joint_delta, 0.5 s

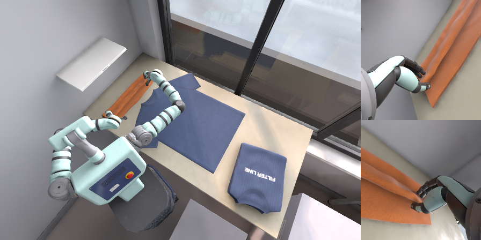R joints 1 83 26 90 100 -52 16, 555 -573 28, 25 6 -97, 97 -9 24, 24, tips 13 21 105, 17 57 105, 3 58 105. L joints 117 4 -79 97 96 -138 160, 450 -177 28, 27 6 -96, -96 6 -26, 23, tips 13 -21 105, 18 -57 106, 3 -57 105. Torso joints 91. Base. Camera -353 -171 1151, 36 -28 -89, -67 -75 -3

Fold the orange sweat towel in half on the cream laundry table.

R507559467487531449534511t500494500i500507500m500507500 L492522532503520555457511t500506500i500493500m500493500 B500500500
